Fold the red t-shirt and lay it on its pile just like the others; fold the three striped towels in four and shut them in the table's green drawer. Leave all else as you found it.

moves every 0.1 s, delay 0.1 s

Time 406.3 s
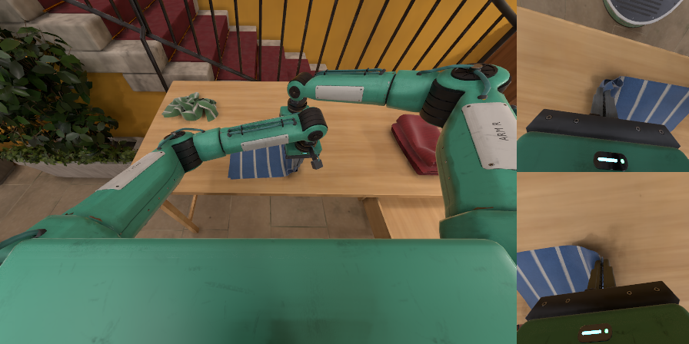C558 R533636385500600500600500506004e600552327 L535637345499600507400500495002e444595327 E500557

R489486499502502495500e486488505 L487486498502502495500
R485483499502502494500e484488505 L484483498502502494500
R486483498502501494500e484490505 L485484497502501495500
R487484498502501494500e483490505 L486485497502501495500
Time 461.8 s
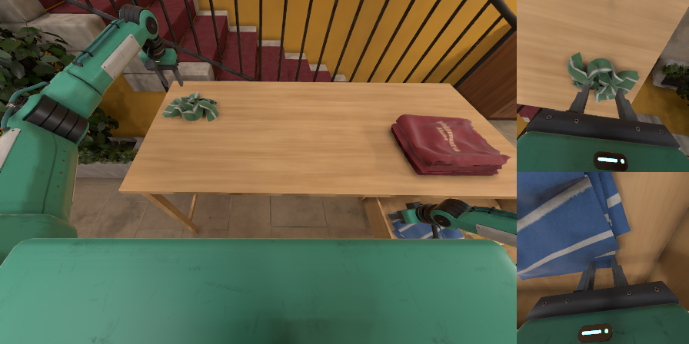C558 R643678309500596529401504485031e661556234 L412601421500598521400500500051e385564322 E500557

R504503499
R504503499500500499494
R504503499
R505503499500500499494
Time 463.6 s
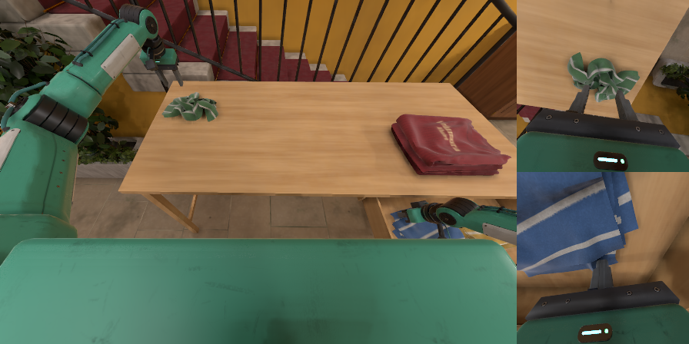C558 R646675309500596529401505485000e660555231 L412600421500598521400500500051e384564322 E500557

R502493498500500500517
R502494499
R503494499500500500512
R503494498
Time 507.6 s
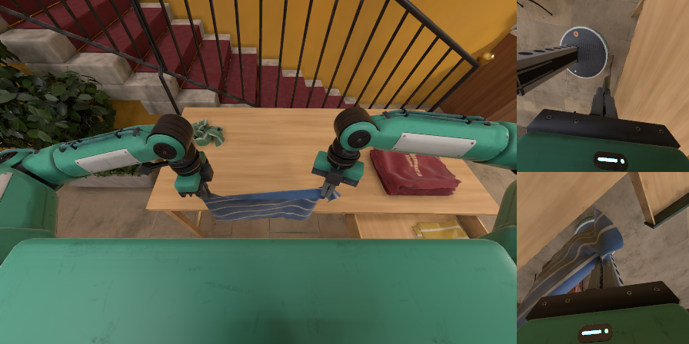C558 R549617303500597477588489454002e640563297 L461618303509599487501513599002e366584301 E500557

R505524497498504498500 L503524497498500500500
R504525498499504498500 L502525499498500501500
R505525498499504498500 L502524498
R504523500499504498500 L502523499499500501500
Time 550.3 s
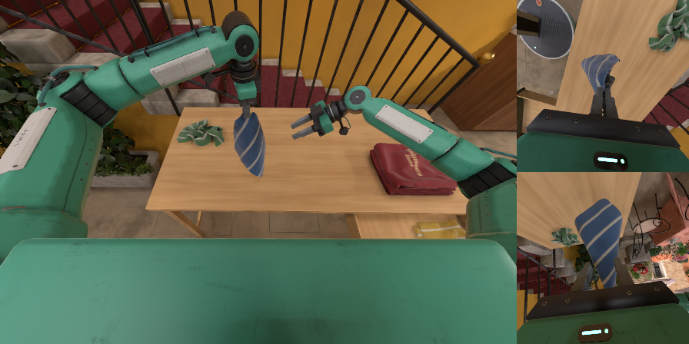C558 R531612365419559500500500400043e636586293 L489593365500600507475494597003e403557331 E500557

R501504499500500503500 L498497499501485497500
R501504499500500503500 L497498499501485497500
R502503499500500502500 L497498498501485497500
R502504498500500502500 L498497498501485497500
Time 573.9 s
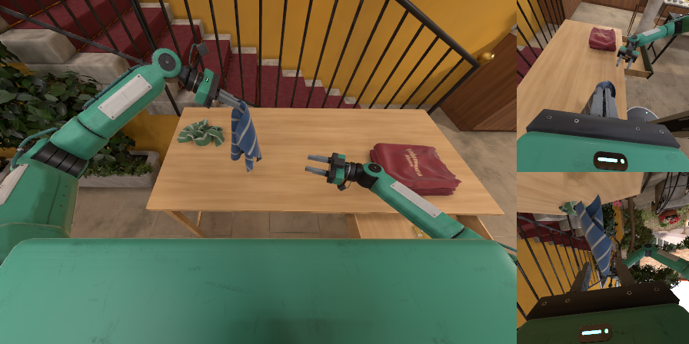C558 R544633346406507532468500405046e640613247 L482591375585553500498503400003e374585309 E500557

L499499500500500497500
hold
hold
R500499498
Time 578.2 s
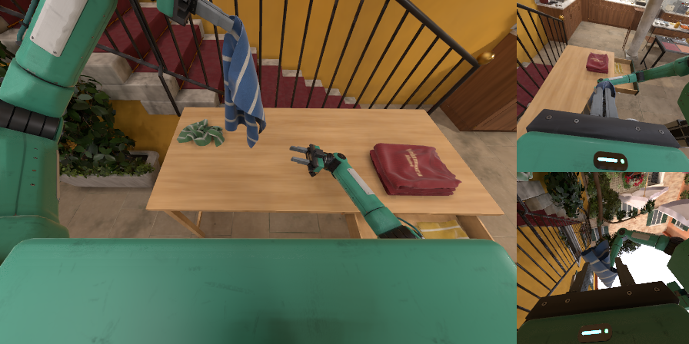C558 R532636360405469500500501400046e605636270 L485535367588547500498503400003e377561317 E500557

R500500499
hold
L500500499
L501500499
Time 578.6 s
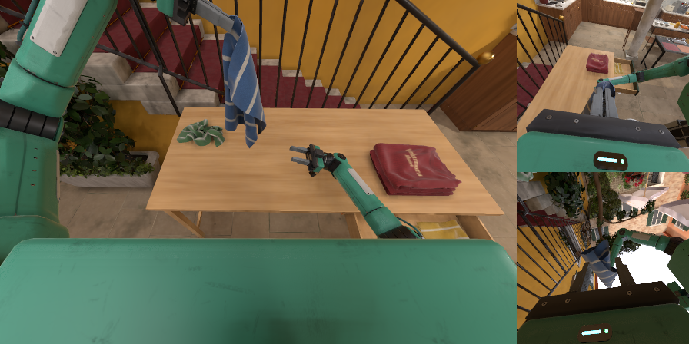C558 R532636360405469500500500400046e605636270 L485535368588547500498503400003e377561317 E500557

L501499499
hold
hold
hold
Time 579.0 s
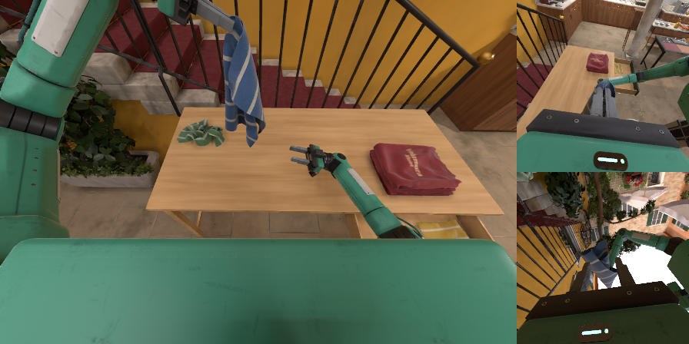C558 R532636360405469500500500400046e605636270 L485536368588547500498503400003e378561317 E500557

hold
hold
R499498498498504504497e491509491 L507499500500498500500
R498496497496509508500e482518479 L514499502500496500500
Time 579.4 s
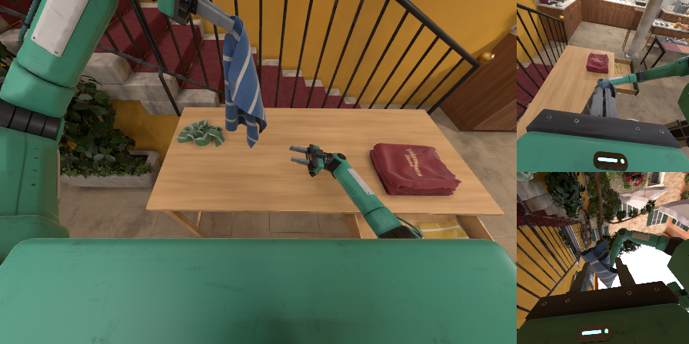C558 R532636360405468501499500400046e605636270 L485536368588547500499503400003e378561317 E500557

R498495496495511510500e479519474 L518499502500496500500
R499495497495512510500e476517474 L518499502500496500500
R499496497495512510500e471517474 L517499503500496500500
R498496497496511510497e468517474 L516499503500496500500
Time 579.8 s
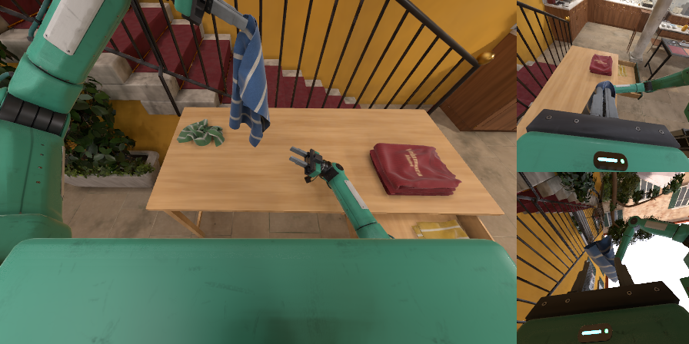C558 R531634359413455521481490402043e594646256 L494536370588547506505503400003e382559320 E500557

R499497497496511510500e471514476 L516499503500495500500
R499496497495512510500 L517500503501495500500
R499496497495512510500e468510477 L518499503501496500500
R500497496496511510500e461509478 L517499502500496500500
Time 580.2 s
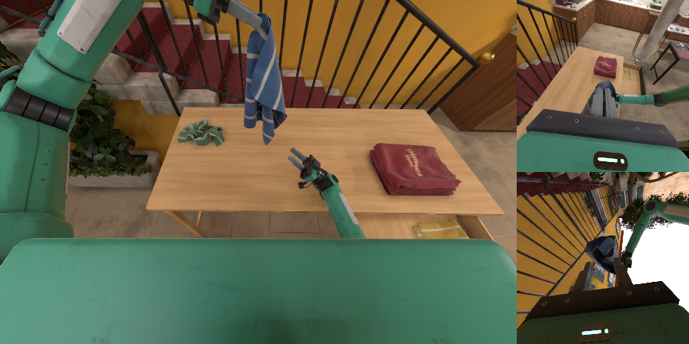C558 R531633358424446537469481407040e585650247 L500536372588547511511503401003e385557322 E500557

R500497496496511510500e463507479 L517499503500496500500
R499496496495511510497e466505480 L516499503500496500500
R500497497495511510500e461503481 L517499503500495500500
R500497496495511510500e455501482 L517499502500495500500
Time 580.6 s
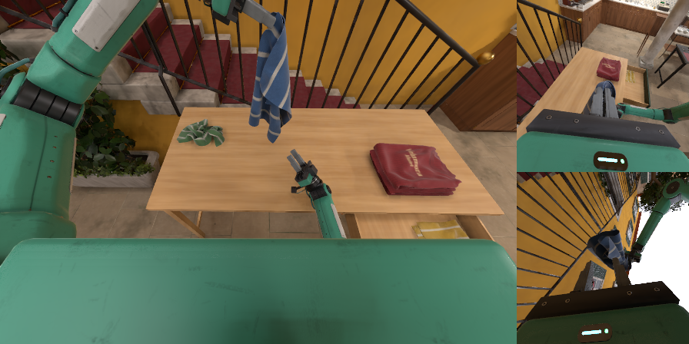C558 R531632357441439552457469415037e569653237 L508536374587547516516503401003e389555325 E500557

R501497496495511510500 L517499503500496500500
R500498496496511509500 L515499503500496500500
R501499497498507506500 L510499501
hold
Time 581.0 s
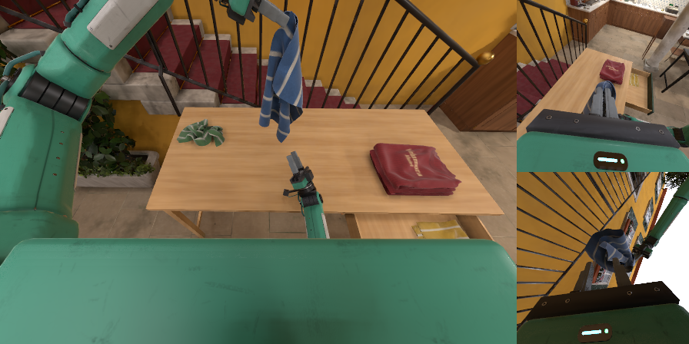C558 R531631356459436564450457425037e552653229 L515536375586547521522503402003e394553327 E500557

hold
hold
R500499499
hold
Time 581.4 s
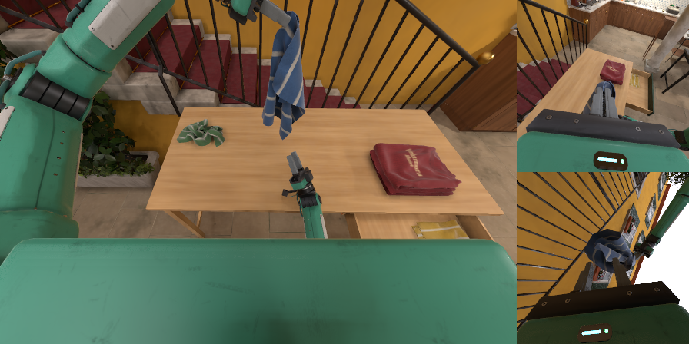C558 R532631356460435565450457425037e550653228 L515536375586547521522503403003e394553327 E500557

R500499500
R501499500 L501499498
hold
hold
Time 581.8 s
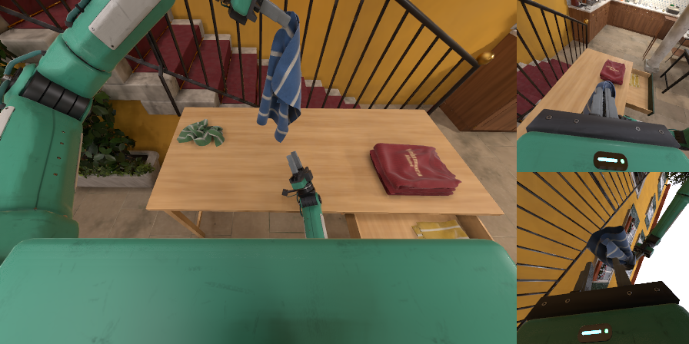C558 R532631356460435565450457425037e550653228 L515536375586547521522503403003e395553327 E500557

hold
hold
hold
hold
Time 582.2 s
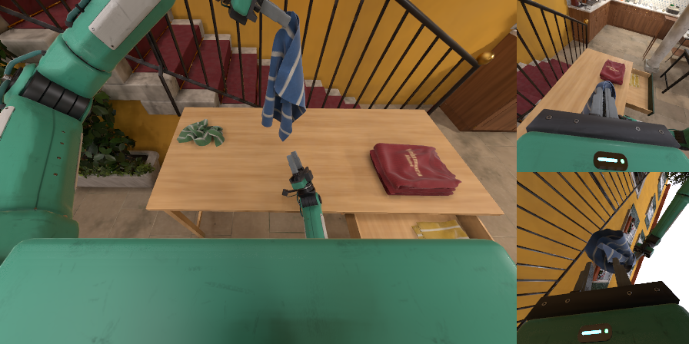C558 R532631356460435565450457425037e550653228 L515536375586547521522503403003e395553327 E500557

hold
hold
hold
hold
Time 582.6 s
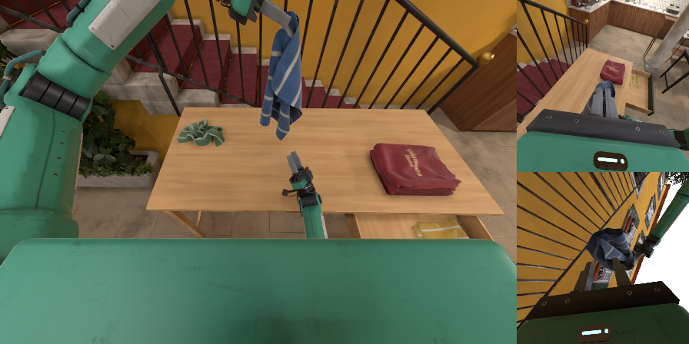C558 R532631356460435565450457425037e550653228 L515536375586547521522503403003e394553327 E500557

hold
hold
hold
hold
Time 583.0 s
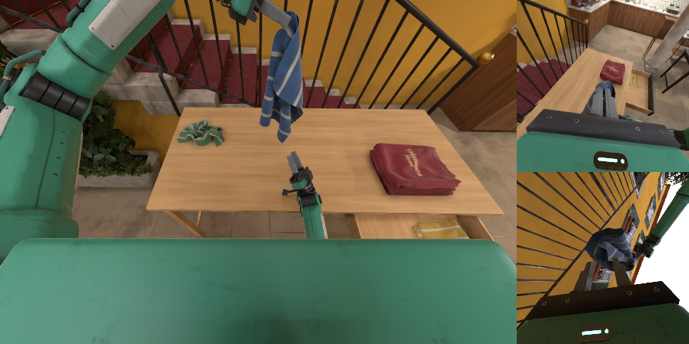C558 R532631356460435565450457425037e550653228 L515536375586547521522503403003e395553327 E500557

hold
hold
hold
hold
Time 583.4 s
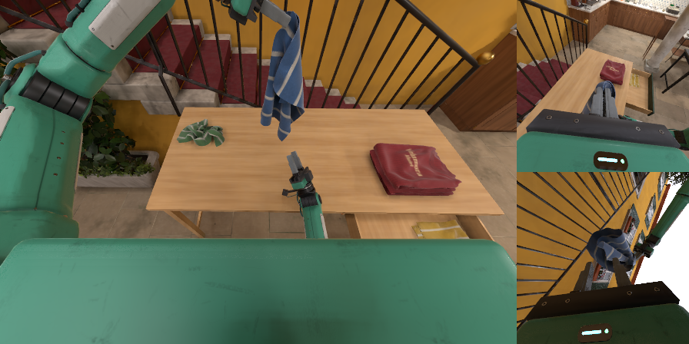C558 R532631356460435565450457425037e550653228 L515536375586547521522503403003e395553327 E500557

hold
hold
hold
hold
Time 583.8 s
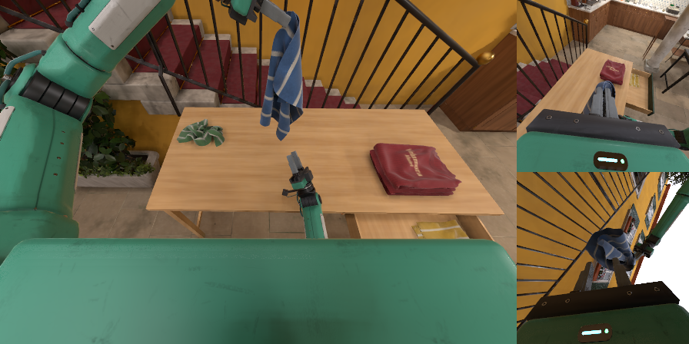C558 R532631356460435565450457425037e550653228 L515536375586547521522503403003e395553327 E500557

hold
hold
hold
hold
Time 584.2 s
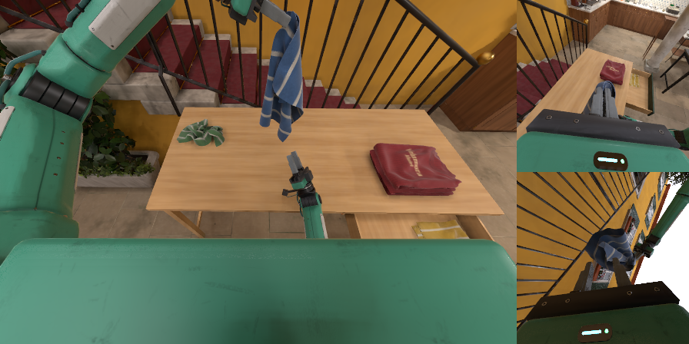C558 R532631356460435565450457425037e550653228 L515536375586547521522503403003e394553327 E500557

hold
hold
hold
hold
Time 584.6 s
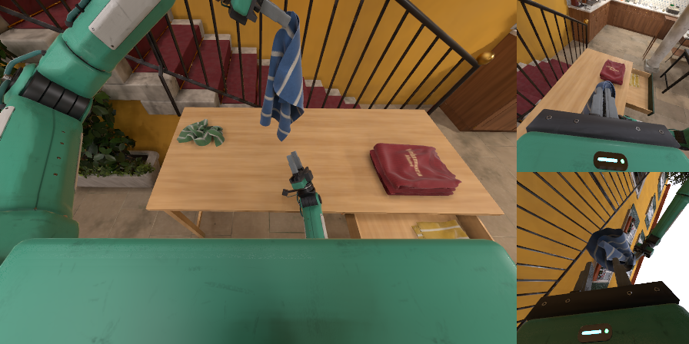C558 R532631356460435565450457425037e550653228 L515536375586547521522503403003e394553327 E500557

hold
hold
hold
hold
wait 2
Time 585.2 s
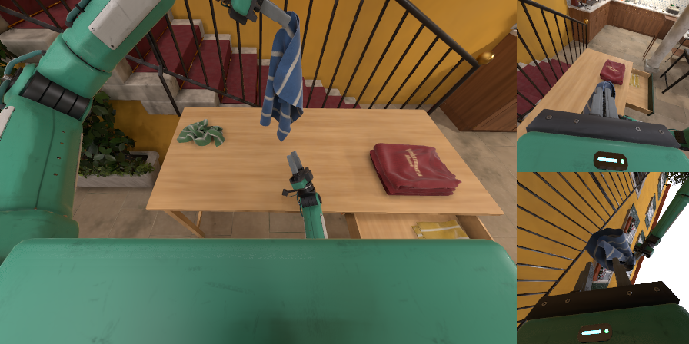C558 R532631356460435565450457425037e550653228 L515536375586547521522503403003e394553327 E500557

hold
hold
hold
hold
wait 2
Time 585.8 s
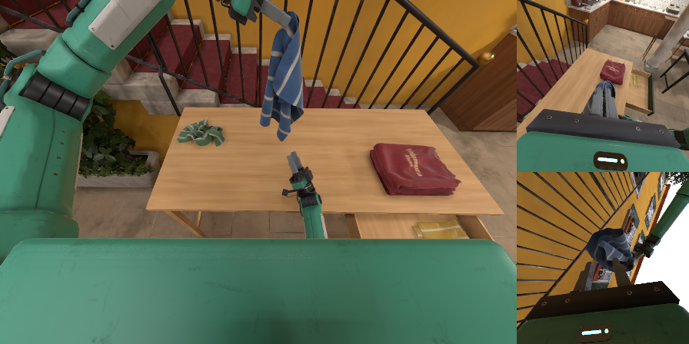C558 R532631356460435565450457425037e550653228 L515536375586547521522503403003e394553327 E500557

hold
hold
R496494504
R491489508
R489487510
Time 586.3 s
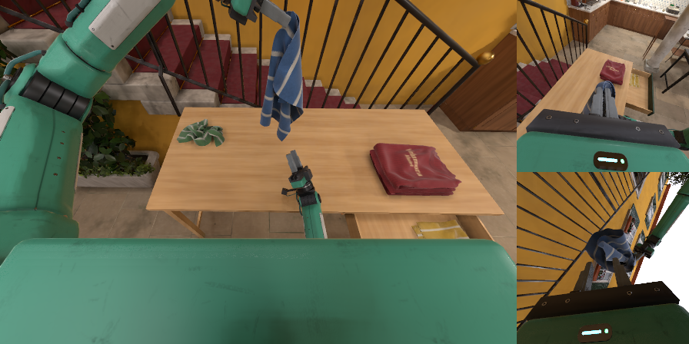C558 R530629358460435565450457425037e549653230 L515536375586547521522503403003e394553328 E500557

R489487511
R490487510
R491488510500500500497
R492488510
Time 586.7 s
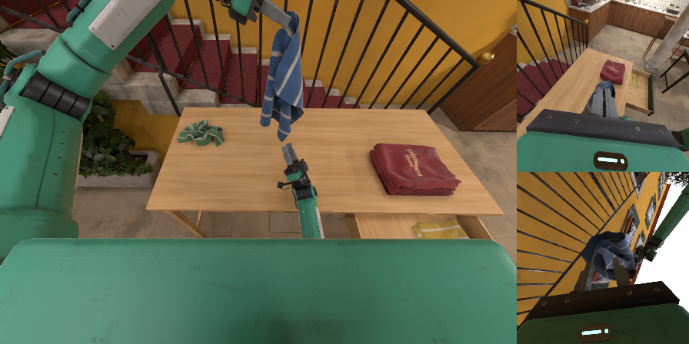C558 R525624363460435565450457425034e546652234 L515536375586547521522503403003e395553327 E500557

R493489509
R494489508
R494489508e502500511
R495489508e502500511
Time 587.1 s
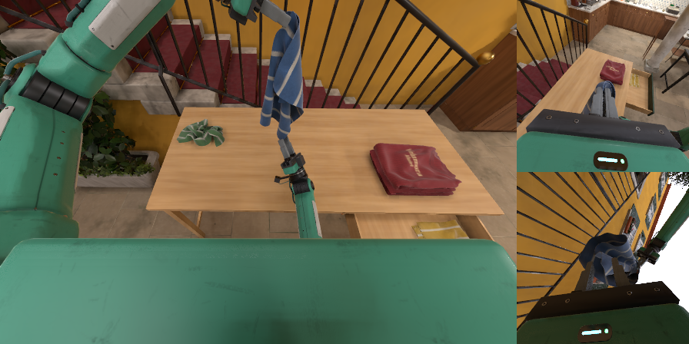C558 R523620367460435565450457425034e545652238 L515536375586547521522503403003e395553327 E500557

R496491508
R497493505
hold
hold
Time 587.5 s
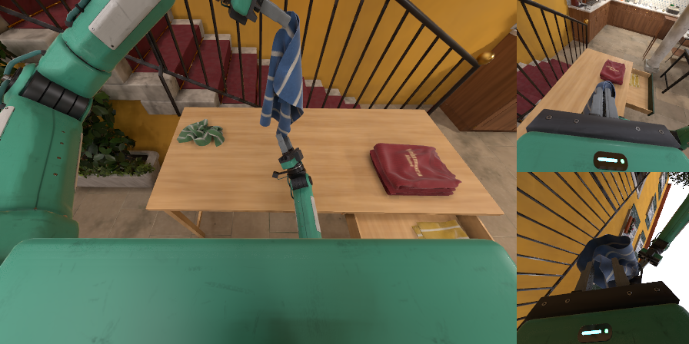C558 R521617370460435565450457425034e545652241 L515536375586547521522503403003e395553327 E500557

R501500498500500500489
hold
hold
R500499499
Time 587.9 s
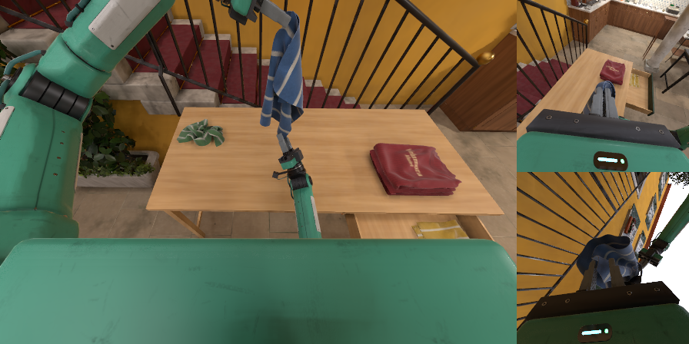C558 R521617370460435565450457425023e545652241 L515536375586547521522503403003e394553327 E500557

R500499499500500500488
hold
R501499498500500500494
R501499498500500500494
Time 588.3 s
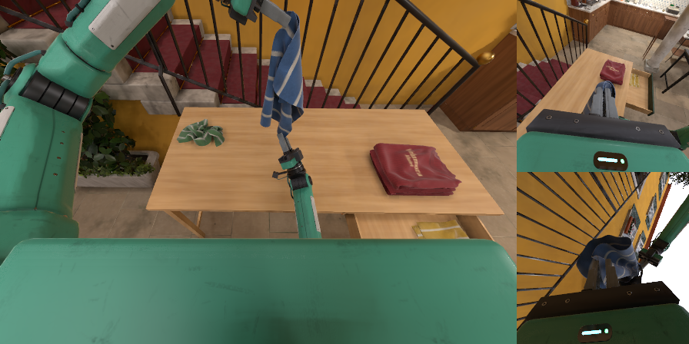C558 R521617370460435565449457425003e545652241 L515536375586547521522503403003e395553327 E500557

hold
hold
hold
hold
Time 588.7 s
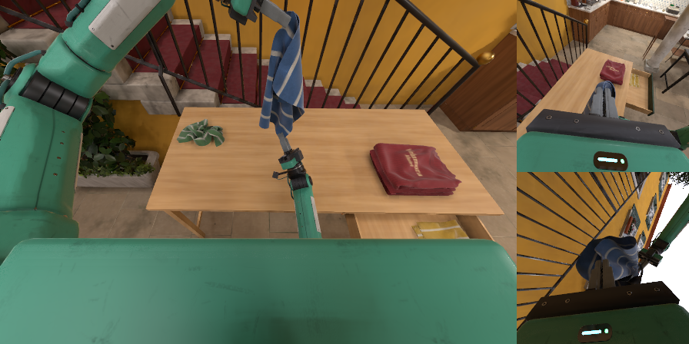C558 R521617370460435565449457425002e545652241 L515536375586547521522503403003e395553327 E500557

hold
hold
hold
hold
